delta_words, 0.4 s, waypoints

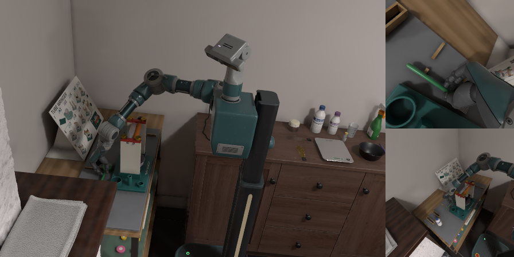R -298 1162 1433, 39 92 -1, -92 39 3, 6, tips 15 36 124, 24 56 126, 6 57 125, -10 40 63, -21 40 56. Base. Camera 1194, 5 52 85, 99 -10 0

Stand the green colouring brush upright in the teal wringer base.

R left 1 up 33 tipaway 0 close 6t502510497i499496499m500496498r500500496l500500497 B500500500
